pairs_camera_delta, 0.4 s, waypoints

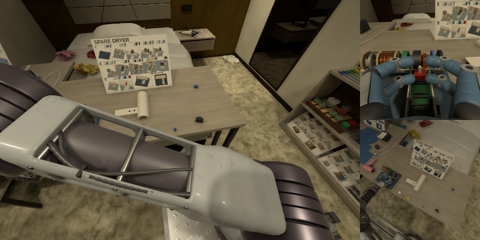R -500 5 616, -16 -57 81, 99 -13 10, 17, tips 18 -17 130, 18 16 130, -18 17 131, -18 -17 131. Base. Camera 559, 0 -63 -78

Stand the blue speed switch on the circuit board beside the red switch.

position x=+0 y=+0 z=+0 grip=+32 thumb thumb_x=+0 thumb_y=-18 thumb_z=+3 index index_x=+0 index_y=+18 index_z=+3 middle middle_x=+0 middle_y=+17 middle_z=+3 ring ring_x=+0 ring_y=-17 ring_z=+3
